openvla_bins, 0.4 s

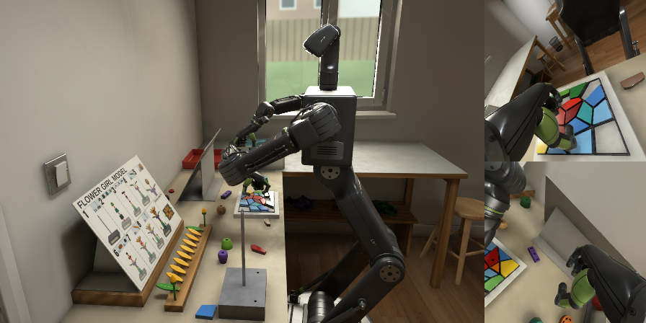R 13 -49 1665, 1 95 31, -100 4 -8, 21, tips 16 21 107, 17 72 108, 6 43 74, -10 40 66, -22 39 60. L 59 150 1503, 2 95 31, -97 9 -21, 32, tips 16 -15 107, 15 -82 108, 7 -43 72, -10 -40 62, -22 -40 56. Base. Camera 1438, -2 -95 -31

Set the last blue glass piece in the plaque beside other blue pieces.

128 128 128 128 128 128 57 128 128 128 128 128 128 128 128 128 128 128 128 128 128 128 76 100 78 127 103 120 82 128 128 128 128 129 129 128 128 128 128 128 130 128 127 129 128 128 128
